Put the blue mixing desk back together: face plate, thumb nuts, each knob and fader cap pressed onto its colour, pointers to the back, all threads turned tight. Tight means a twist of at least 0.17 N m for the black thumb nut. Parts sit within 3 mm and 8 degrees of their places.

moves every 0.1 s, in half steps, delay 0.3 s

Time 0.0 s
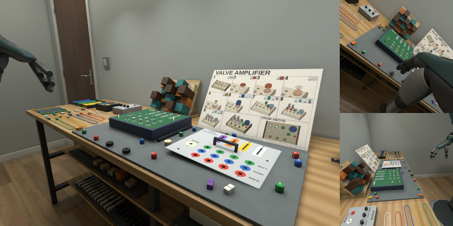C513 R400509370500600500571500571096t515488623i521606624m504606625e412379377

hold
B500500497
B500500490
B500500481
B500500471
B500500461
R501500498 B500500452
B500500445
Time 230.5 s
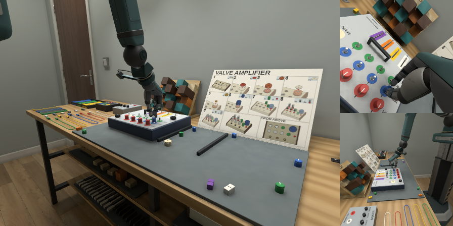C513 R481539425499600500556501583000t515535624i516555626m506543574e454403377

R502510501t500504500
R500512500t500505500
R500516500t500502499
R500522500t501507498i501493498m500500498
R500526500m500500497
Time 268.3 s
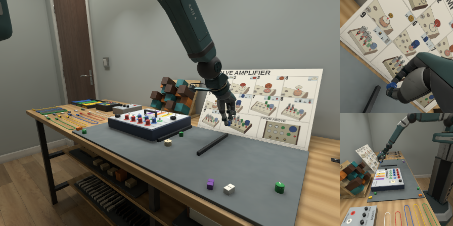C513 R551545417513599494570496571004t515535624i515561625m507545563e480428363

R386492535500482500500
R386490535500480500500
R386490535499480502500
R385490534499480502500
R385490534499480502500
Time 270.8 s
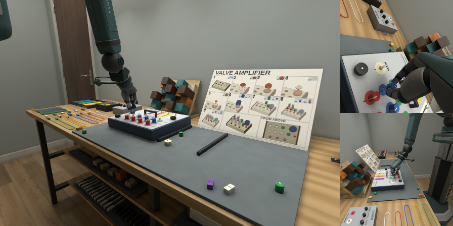C513 R456541445514599501517496598004t515535624i515561625m507545563e437406387

R500510500
hold
hold
Rt500506498i501493498
Rt500502500i500498500
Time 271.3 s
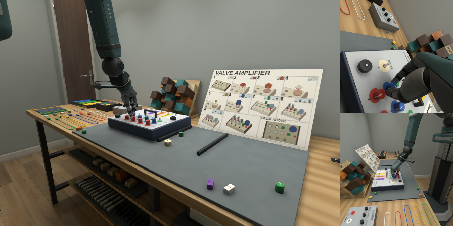C513 R456544445514599501517496598004t515535624i515561625m507545563e438409388

Rt500499500i500501500
Rt500497500i500503500
Rt500496500i500504500
hold
Rt500497500i500501500m500500502
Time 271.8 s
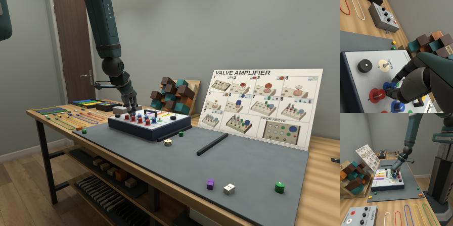C513 R456544445514599502517496598005t515534625i515562626m507545563e438409388

Rt500498500m500497504
Rm500499505
Rm500499508
R499500502496502502500
R499498506479510516500
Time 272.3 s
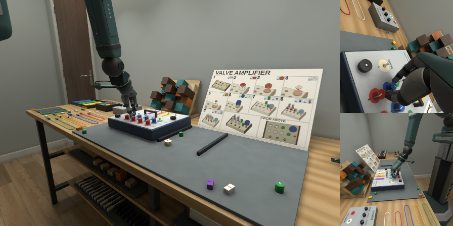C513 R456544445514599502517496598010t515529624i515565626m507544565e438409388

R497494512459518527500m500500502
R498492515450522531500m500500502
R497494512449524528500
R498496503467516517500
R500498493
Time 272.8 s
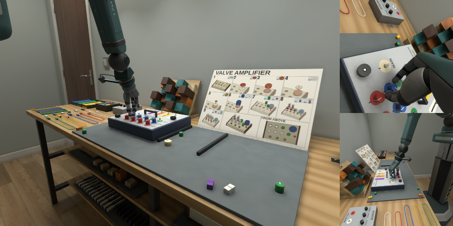C513 R455543446496597476527524593010t515529624i515565626m507543572e438409389

R505498491499502502500
R511498497500502500500
R513500498500502500500m500500501
R512502495500502500500
R510500494
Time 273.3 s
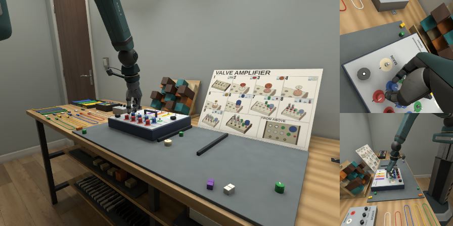C513 R455542446486592463531539586011t515529624i515565626m507543573e439412389

R510500492500502500500
R507500492
R504500493
hold
hold
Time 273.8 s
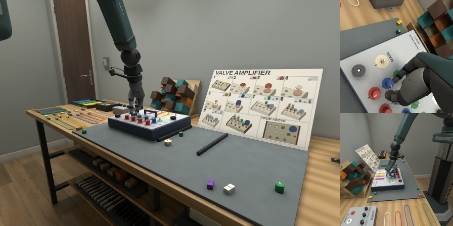C513 R457543444486592463533539586010t515529624i515566626m507543574e440412389

Ri499499499
hold
hold
R503500502500502500500
R505500503
